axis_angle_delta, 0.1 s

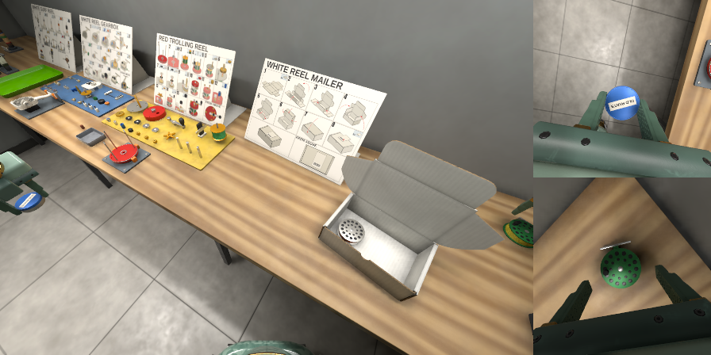R 406 -707 71, 13 -22 -97, -86 -51 1, 98. L 429 560 150, 14 22 -97, 86 -51 1, 47. Base. Head 0 50. Camera 152 0 566, 64 0 -76, 0 -100 0

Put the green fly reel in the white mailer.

right position: 0.5 -0.6 -4.2; rotation: -0.81 0.14 0.57 0.1
left position: 0.0 0.0 0.0; gripper: 3.7
base: 0.0 0.0 0.0
head: 0.2 0.0
